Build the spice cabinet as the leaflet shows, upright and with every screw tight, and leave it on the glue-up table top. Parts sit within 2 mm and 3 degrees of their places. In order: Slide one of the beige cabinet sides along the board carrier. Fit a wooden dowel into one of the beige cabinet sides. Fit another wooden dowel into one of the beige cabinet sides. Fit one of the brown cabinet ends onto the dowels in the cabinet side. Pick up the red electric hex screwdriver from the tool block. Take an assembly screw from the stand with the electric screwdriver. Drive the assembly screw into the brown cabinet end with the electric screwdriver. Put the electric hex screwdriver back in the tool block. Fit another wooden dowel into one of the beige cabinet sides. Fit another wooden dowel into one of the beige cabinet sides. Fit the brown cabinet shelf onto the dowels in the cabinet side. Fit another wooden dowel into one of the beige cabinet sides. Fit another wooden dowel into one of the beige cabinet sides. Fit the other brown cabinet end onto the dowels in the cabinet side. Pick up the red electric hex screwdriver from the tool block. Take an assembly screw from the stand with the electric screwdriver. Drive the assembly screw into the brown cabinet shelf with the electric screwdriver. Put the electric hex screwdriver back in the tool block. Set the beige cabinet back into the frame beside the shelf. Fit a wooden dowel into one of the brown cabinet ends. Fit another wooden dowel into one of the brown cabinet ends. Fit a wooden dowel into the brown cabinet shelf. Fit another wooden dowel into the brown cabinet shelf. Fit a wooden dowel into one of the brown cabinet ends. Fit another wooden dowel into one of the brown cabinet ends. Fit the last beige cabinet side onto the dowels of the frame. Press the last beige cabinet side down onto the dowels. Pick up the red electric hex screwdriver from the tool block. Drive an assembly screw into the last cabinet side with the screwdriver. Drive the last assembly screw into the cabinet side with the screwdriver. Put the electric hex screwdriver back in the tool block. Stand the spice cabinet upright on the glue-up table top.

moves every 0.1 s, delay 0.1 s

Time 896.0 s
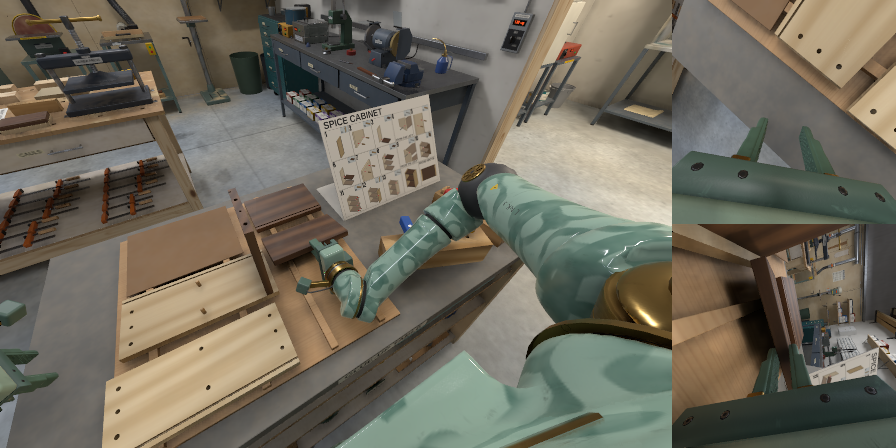C545 R485625357453529583486404525016e564564334 L373622286482593532578533447045e373563196 E470545

R500473501501500499500
R500463501503499497500e507480504
R499454502507498493500e505474505
R498448502511497489500e504472505
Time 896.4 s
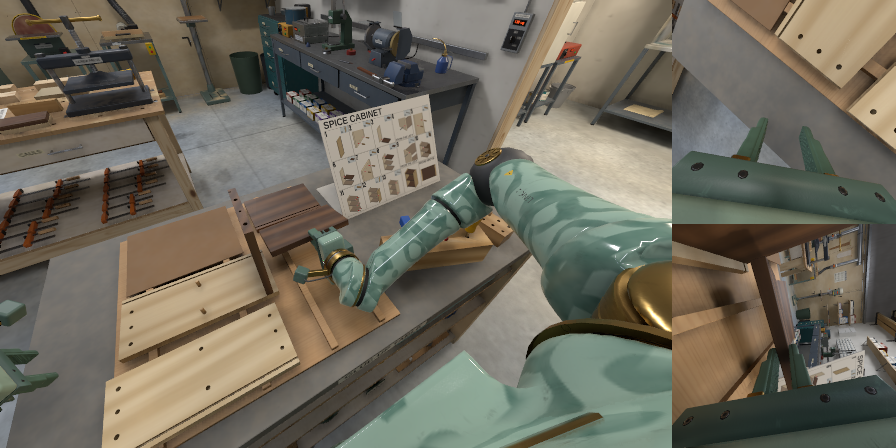C545 R485611357453529584479405522016e567555336 L373622286482593533578533447045e373563196 E470545

R498445503513497486500e503471504
R498444504514497484500e502469503
R498443504514496484500e503467501
R498443503514496485500e503465500
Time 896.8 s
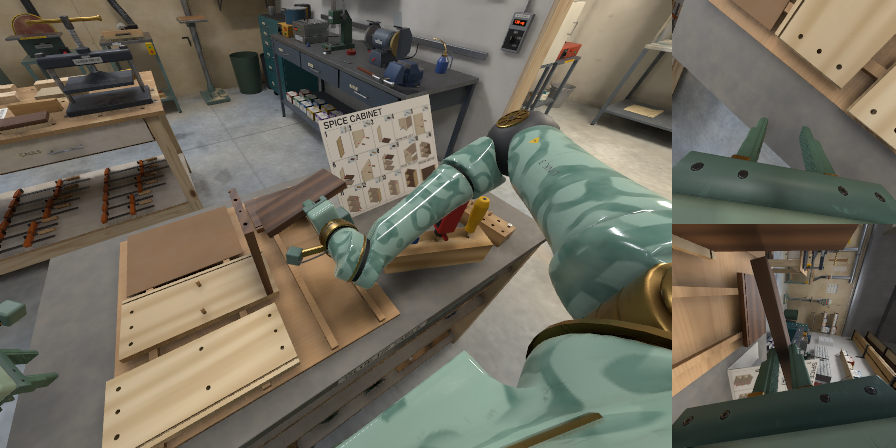C545 R485591359455525586460409505016e568545337 L373622286482593533578533447045e373563196 E470545

R498443503514497485500e503464499
R497444502514497484500e502465497
R493444500515496483500e498464495 Le500499499
R489445497516496481500e493463495
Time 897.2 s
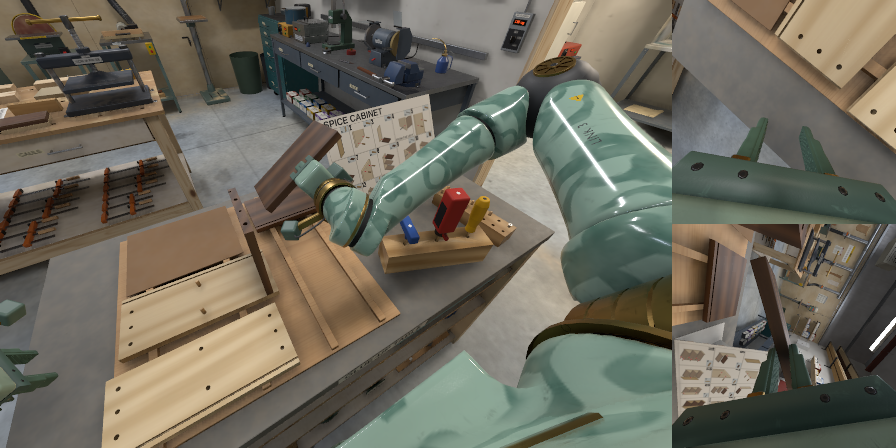C545 R484568360456519588439422486016e570530336 L373622286482593533578533447045e373563196 E470545

R480453491517496479500e479466496
R470461485519496478500e462468496
R461472479519496478500e450474496
R456484475517496478500e442481493 L501498500
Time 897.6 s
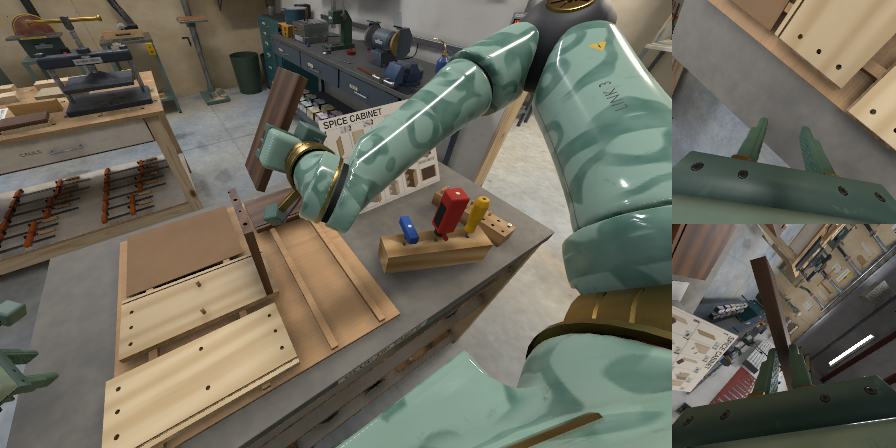C545 R472548354456509589418456464016e555512334 L373622286482593532578533447045e373563197 E470545

R455494472516497480500e438489491 L505491504500497499500
R456502471515497483500e439497488 L510482509500494498500
R459511470513497485500e441506486 L517471515499490496500
R462518470510497487500e446512485 L521462519499487495510
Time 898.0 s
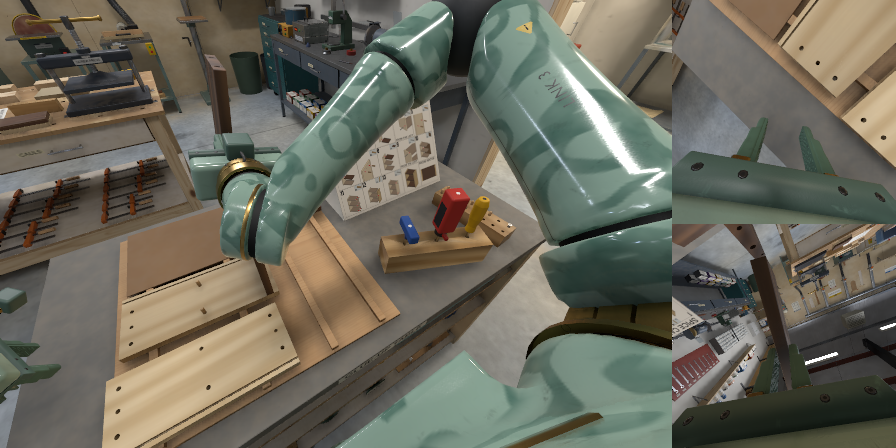C545 R453549342454503589411489455016e529510329 L377615289483594531583531453045e373562202 E470545

R466526470508498490500e449521485 L524458521499485495500
R472533471506499493500e454527485 L525458521498485495500
R478539472503499496500 L524458522498485494500
R483543475 L524459522499485494500
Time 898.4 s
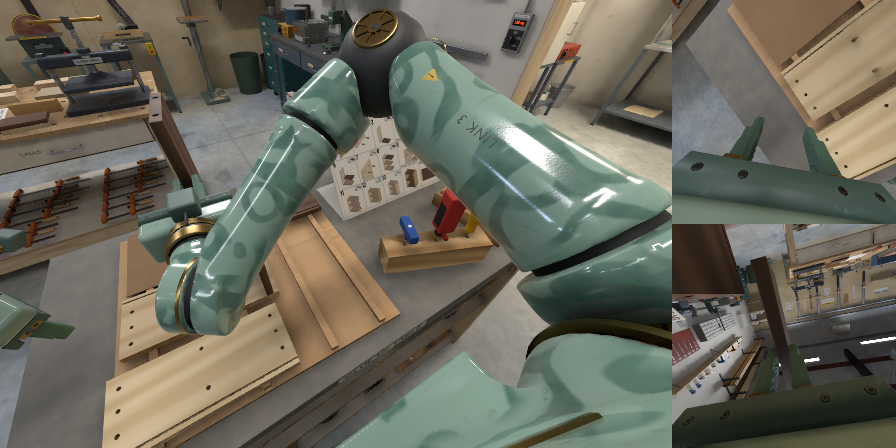C545 R440563330453501588412503453016e509521323 L387597299484595525593523473055e373556218 E470545

R486545476500499501500 L525459521499485494500
R488546476500500502500 L525457521499485495500
R488545477499500502500 L524458521499486495500
R488544477e486549484 L524459521499486494500
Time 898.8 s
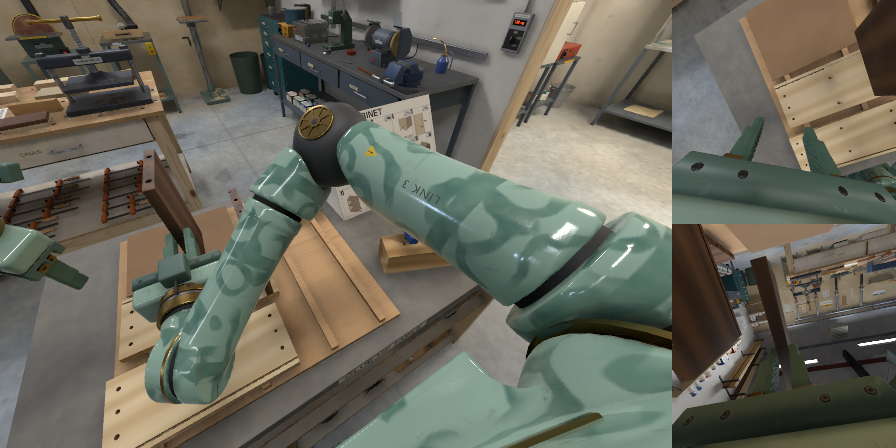C545 R434583320453500588412501453016e498540317 L398579308487597521599515493055e377544233 E470545

R490537481499499501500e494547488 L525458522499485494500
R494527486e499537491 L526458522499485494500
R498513493 L527460523499484494500
L528467524497483494500
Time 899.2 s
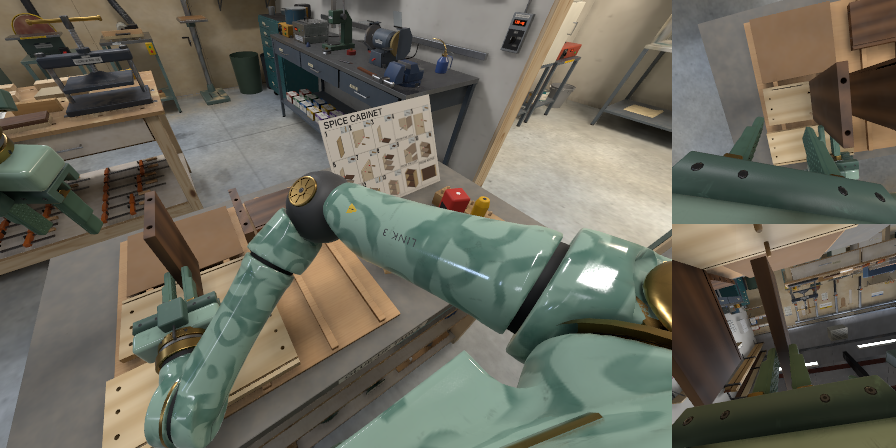C545 R431595314453501588412500453016e497555313 L408562318491598516599506516055e385529246 E470545

L531487526493482494500
L532507526490481493500
L526519521491484494500
L516520512493490496500
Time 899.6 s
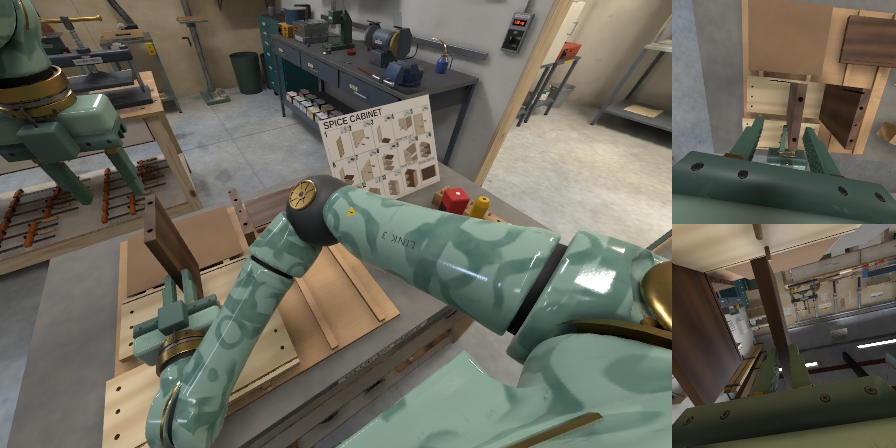C545 R431595314453502588412500453016e497555312 L420561328498600502591501541055e399522260 E470545

L507514504
hold
hold
R501499500501501501500
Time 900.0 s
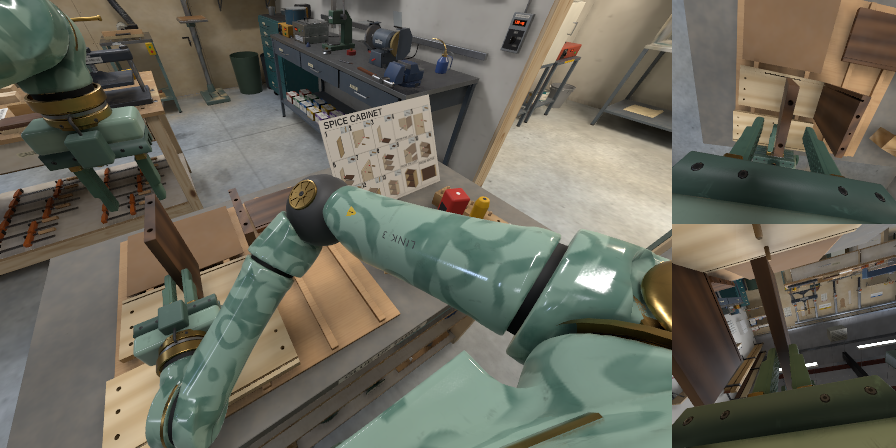C545 R431595314453502588412500453016e497555313 L422565330499600499590501544055e402524262 E470545

L501499500500500500500
hold
R500499499
hold
Re509516504 L500500499
